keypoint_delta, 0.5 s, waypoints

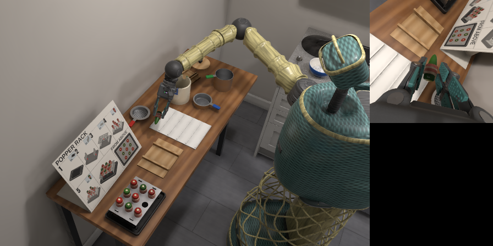R -43 1316 1262, -26 86 -43, -96 -21 17, 32. Base. Camera 1464, 5 74 67, 100 -6 0

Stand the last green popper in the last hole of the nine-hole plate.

R485467268492526593506519548
